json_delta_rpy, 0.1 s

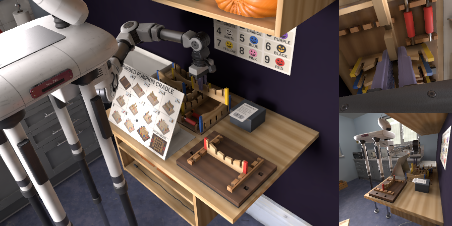R 624 -205 180, 0 0 -100, -100 6 0, 9. Base. Camera -325 -1027 1034, 52 59 -62, 68 -72 -11

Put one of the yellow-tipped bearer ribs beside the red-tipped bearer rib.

{"arm": {"position": {"x": -10.9, "y": -20.8, "z": -0.6}, "grip": 0.00}}
